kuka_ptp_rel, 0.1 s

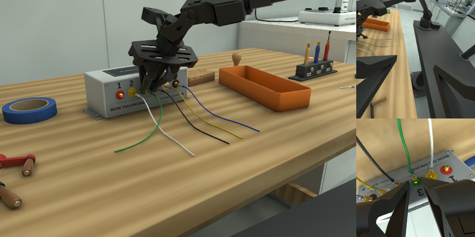R joints 40 55 47 -18 44 46, 619 -64 66, 58 20 -79, -11 98 17, 20. L joints 16 -11 118 62 80 74, 298 220 276, -20 -84 -50, -97 25 -3, 66. Camera -16 230 264, 80 -47 -37, -51 -86 -1

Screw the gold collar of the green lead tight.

R: PTP_REL {A1 2.06, A2 2.49, A3 -3.39, A4 -7.61, A5 4.11, A6 0.20}
R: GRIP(16.4)
